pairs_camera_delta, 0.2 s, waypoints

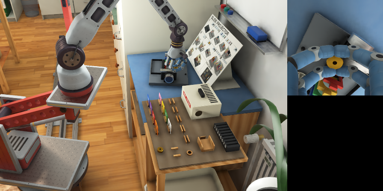R 176 -141 1559, 2 79 61, -87 32 -38, 0, tips 18 -7 130, 18 4 130, -18 6 131, -18 -5 130. Base. Camera 924, -1 -79 -61

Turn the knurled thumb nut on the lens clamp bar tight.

position x=+0 y=+1 z=-1 rotation rx=-0.2 ry=-13.9 rz=-10.6 thumb thumb_x=+0 thumb_y=-1 thumb_z=-1 index index_x=+0 index_y=+1 index_z=-1 middle middle_x=+0 middle_y=+0 middle_z=-2 ring ring_x=+0 ring_y=-1 ring_z=-1 | base forward=+0 left=+0 turn_left=+0.0
